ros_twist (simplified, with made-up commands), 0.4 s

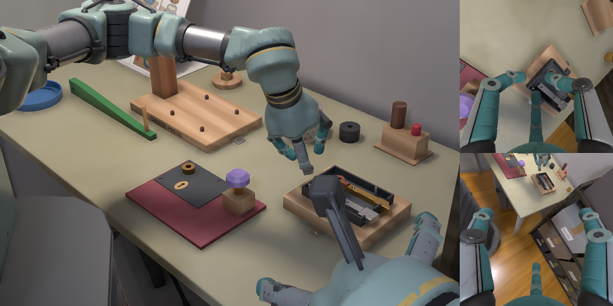R 429 -105 1062, 19 74 -65, 95 -30 -6, 142, tips 0 -82 147, 71 41 147, -71 41 147. L 518 453 833, 31 19 -93, 87 34 36, 35, tips 0 25 146, 24 -14 146, -21 -13 146. Base. Camera 285 -449 1448, 9 83 -55, 99 -13 -4

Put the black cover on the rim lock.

right_twist: {linear: {x: 0.000, y: 0.000, z: 0.000}, angular: {x: 0.00, y: 0.00, z: 0.00}}
right_gripper: {position: 0.142}
right_thumb: {thumb_x: 0.000, thumb_y: 0.000, thumb_z: 0.000}
right_index: {index_x: 0.000, index_y: 0.000, index_z: 0.000}
right_middle: {middle_x: 0.000, middle_y: 0.000, middle_z: 0.000}
left_twist: {linear: {x: -0.227, y: 0.127, z: 0.007}, angular: {x: 0.19, y: 0.37, z: -0.81}}
left_gripper: {position: 0.034}
left_thumb: {thumb_x: 0.000, thumb_y: 0.000, thumb_z: 0.000}
left_index: {index_x: 0.000, index_y: 0.000, index_z: 0.000}
left_middle: {middle_x: 0.001, middle_y: 0.002, middle_z: 0.000}
cmd_vel: {linear: {x: 0.000, y: 0.000}, angular: {z: 0.000}}
